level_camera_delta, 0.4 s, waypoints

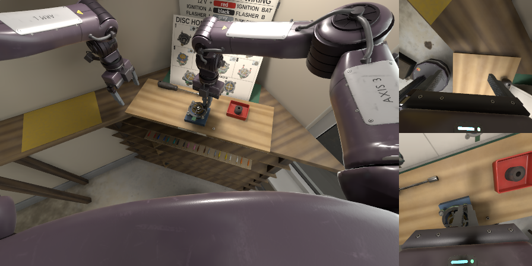R 33 512 445, 0 100 0, 88 0 -48, 9. L -296 477 476, 0 100 0, 32 0 95, 110. Base. Camera 591, 0 86 50, 100 0 0

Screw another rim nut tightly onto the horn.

R500500500500598500491 L500500500500500500500 B500500500
